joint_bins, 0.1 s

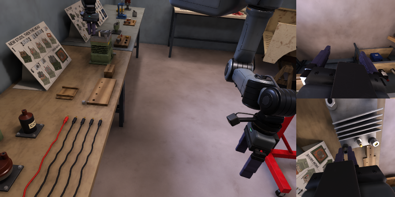R joints 54 112 -105 88 -42 14 -146, 101 -727 219, 0 0 -100, -60 80 0, 16. L joints -3 -2 31 113 19 -105 69, 361 441 192, 13 -4 -99, 87 48 9, 94. Torso joints 629. Base. Camera 880 488 673, -63 -54 -57, -69 72 8

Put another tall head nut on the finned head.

135 128 125 127 124 127 168 0 128 128 128 128 128 128 128 255 128 128 128 128
